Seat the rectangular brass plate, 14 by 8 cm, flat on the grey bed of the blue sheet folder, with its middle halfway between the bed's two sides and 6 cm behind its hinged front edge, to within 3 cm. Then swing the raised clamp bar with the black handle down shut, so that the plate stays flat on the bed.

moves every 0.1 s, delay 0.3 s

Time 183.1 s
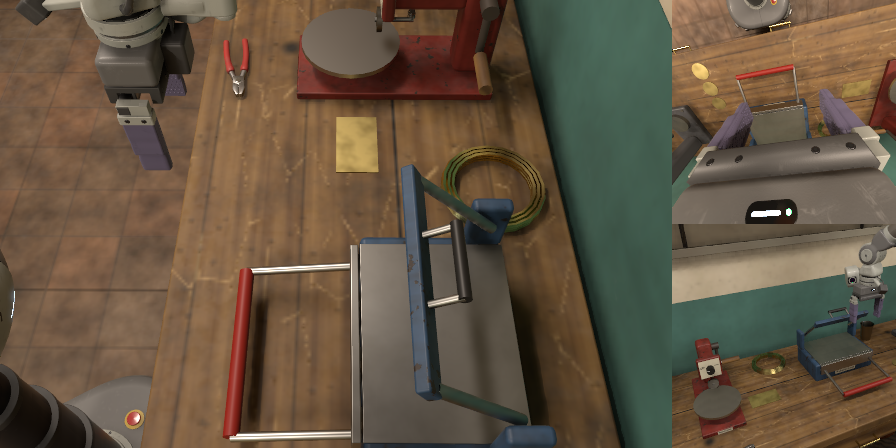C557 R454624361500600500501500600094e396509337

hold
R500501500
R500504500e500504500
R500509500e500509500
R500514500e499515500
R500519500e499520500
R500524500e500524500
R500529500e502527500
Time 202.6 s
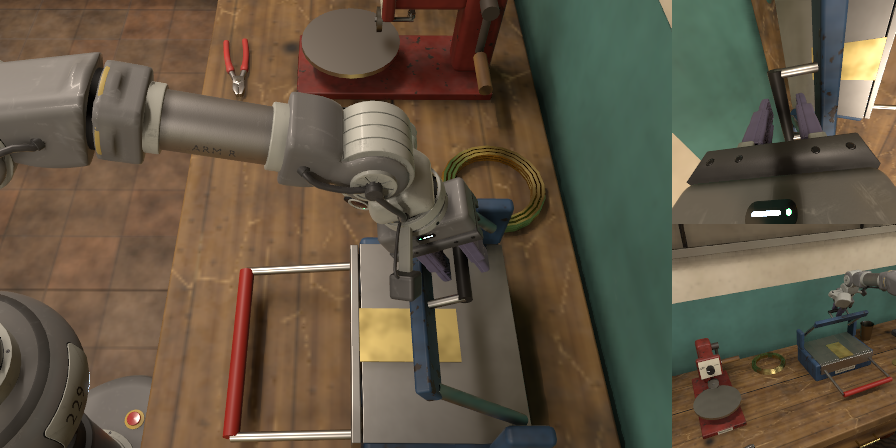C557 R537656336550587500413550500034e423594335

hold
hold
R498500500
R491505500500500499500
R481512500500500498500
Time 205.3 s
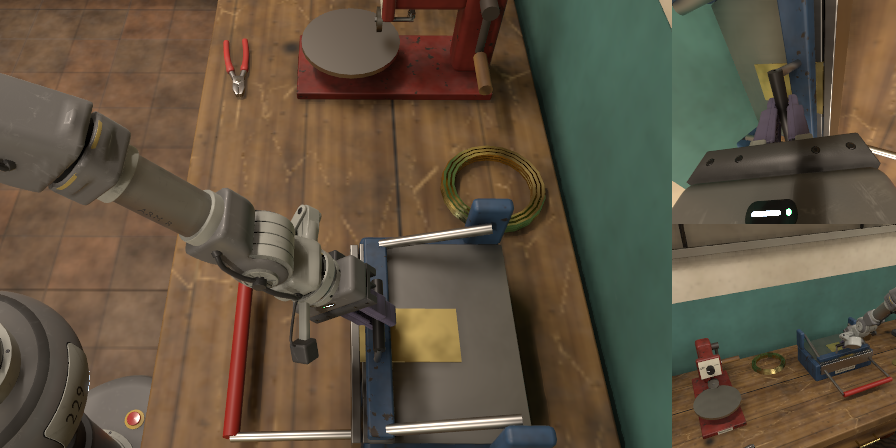C557 R516692336563578500422563500015e417589335

R500499501500500500539
hold
R500500500
hold
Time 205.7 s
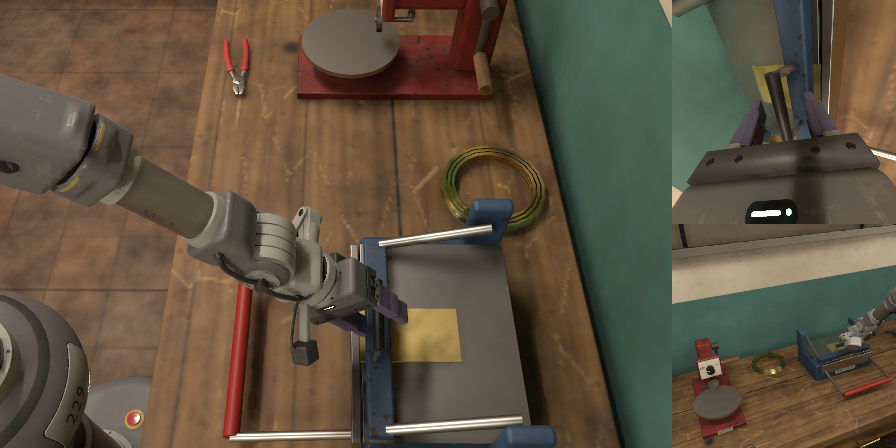C557 R516693336562579500421562500055e417590335

hold
R499498500
R494492500
R488484500
R480472500
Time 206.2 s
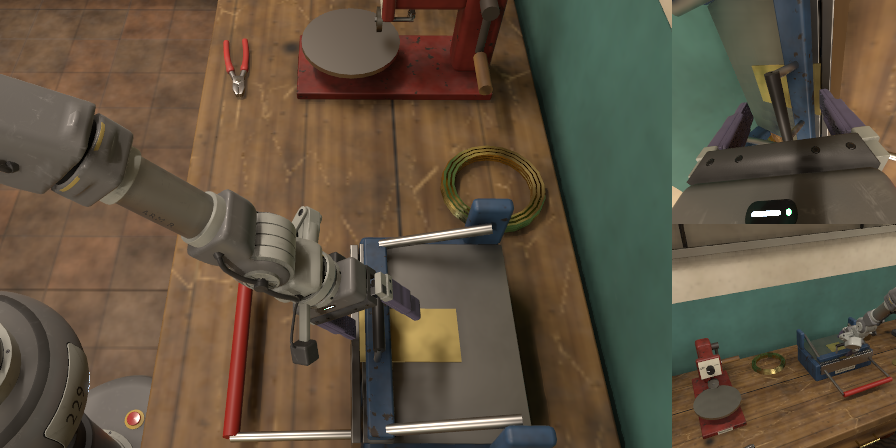C557 R516693336562578500422562500094e417590335

R475463500
R473455501
R473453500
R477455500
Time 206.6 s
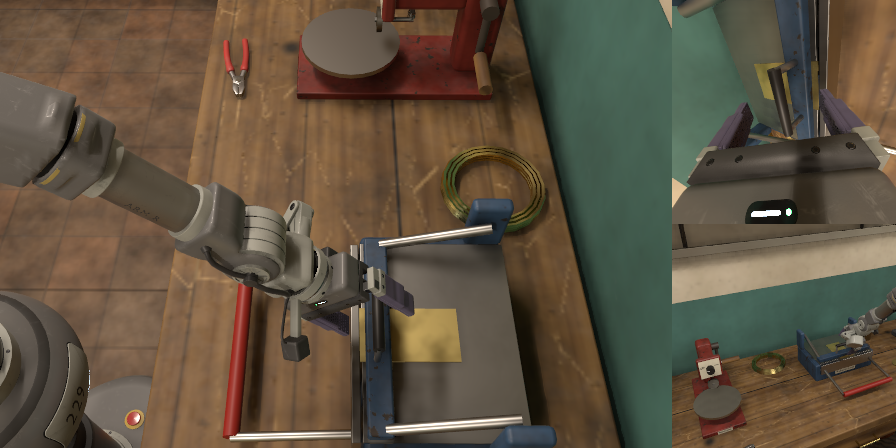C557 R512688336562578500422562500094e412586335

R480461500
R485470500
R489479500
R494489500
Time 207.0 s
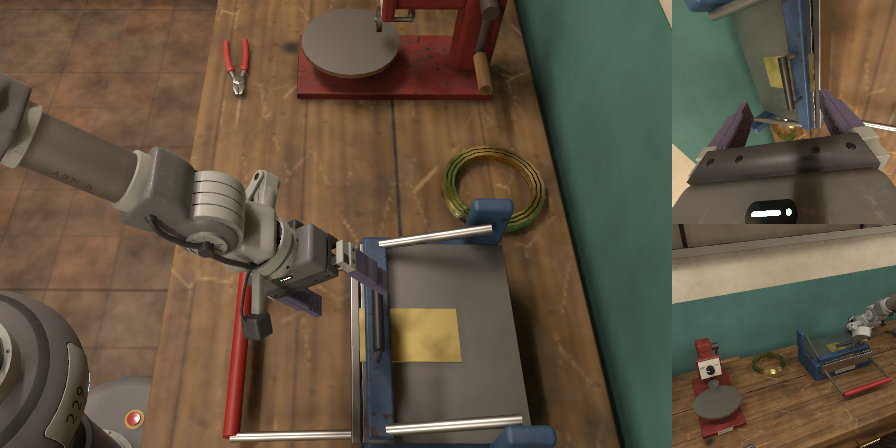C557 R503673336562578500422562500094e397579334

hold
R500499500
hold
hold
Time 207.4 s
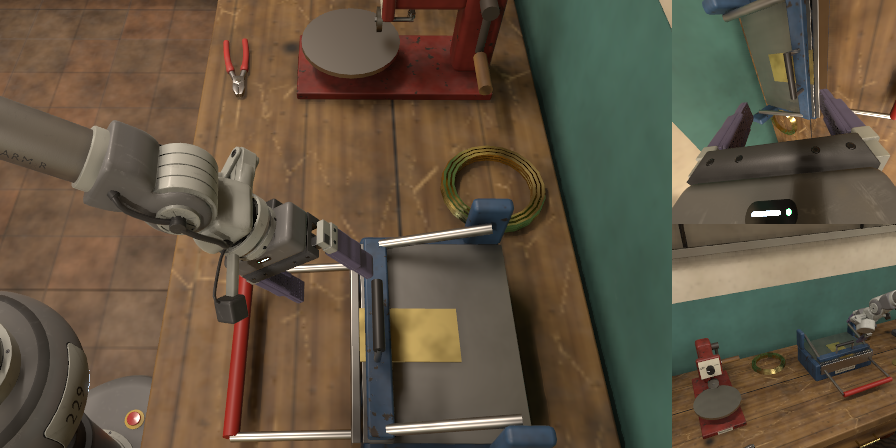C557 R499664336562578500422562500094e389576332

hold
hold
hold
hold
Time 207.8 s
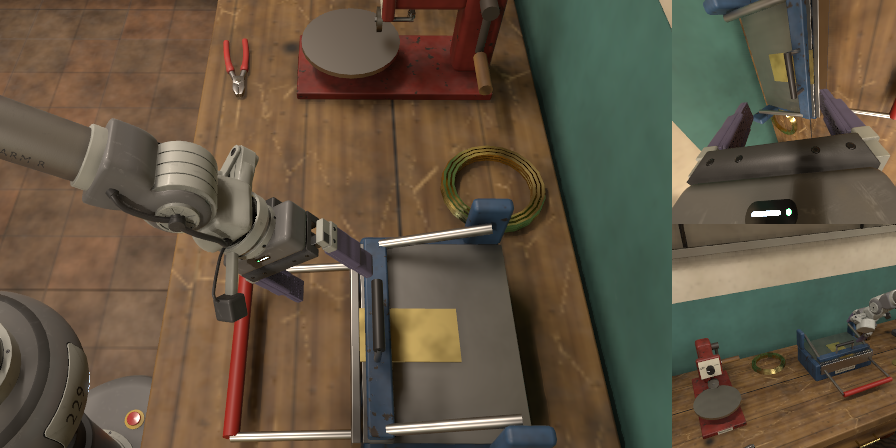C557 R499664336562578500422562500094e389576332

hold
hold
hold
hold
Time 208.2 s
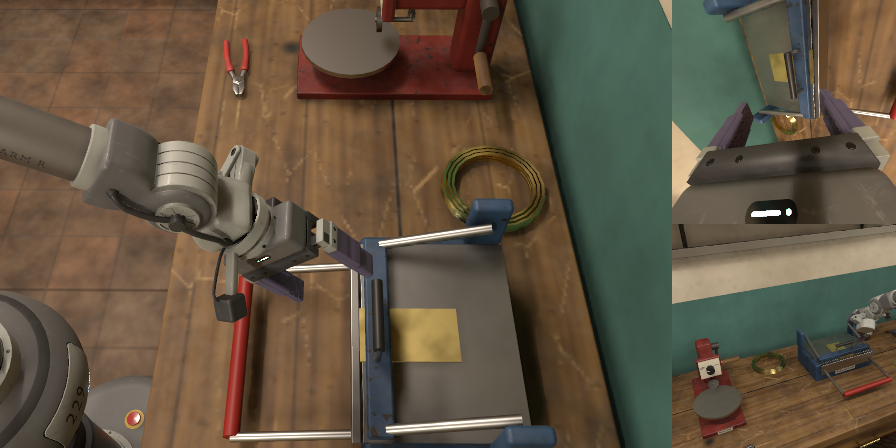C557 R499664336562578500422562500094e389576332

done
